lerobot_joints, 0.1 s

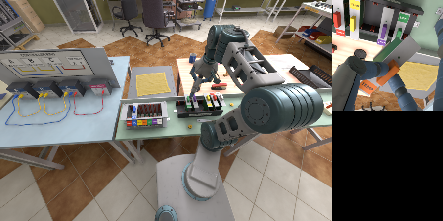R joints 30 -35 -22 115 7 70 -59, 506 -76 319, 31 -2 -95, 52 84 16, 5, tips 0 -11 156, 98 0 155, 0 13 156, -98 0 156. Torso joints 575. Base. Camera 13 156 738, 59 -6 -81, -10 -99 0
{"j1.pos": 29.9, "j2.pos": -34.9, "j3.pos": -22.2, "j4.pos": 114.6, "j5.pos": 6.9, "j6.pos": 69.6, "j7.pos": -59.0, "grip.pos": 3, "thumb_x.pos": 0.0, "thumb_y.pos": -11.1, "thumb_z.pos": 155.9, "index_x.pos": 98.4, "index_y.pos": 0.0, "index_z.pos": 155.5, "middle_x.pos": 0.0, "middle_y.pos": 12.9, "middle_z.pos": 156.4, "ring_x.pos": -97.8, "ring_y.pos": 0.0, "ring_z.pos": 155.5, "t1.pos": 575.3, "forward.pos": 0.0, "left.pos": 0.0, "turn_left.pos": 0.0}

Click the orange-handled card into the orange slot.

{"j1.pos": 20.7, "j2.pos": -35.1, "j3.pos": -25.0, "j4.pos": 116.7, "j5.pos": 15.0, "j6.pos": 70.3, "j7.pos": -36.1, "grip.pos": 0, "thumb_x.pos": 0.0, "thumb_y.pos": 15.9, "thumb_z.pos": 136.9, "index_x.pos": 98.7, "index_y.pos": 0.0, "index_z.pos": 155.3, "middle_x.pos": 0.0, "middle_y.pos": -27.6, "middle_z.pos": 121.3, "ring_x.pos": -98.1, "ring_y.pos": 0.0, "ring_z.pos": 155.0, "t1.pos": 575.4, "forward.pos": 0.0, "left.pos": 0.0, "turn_left.pos": 0.0}
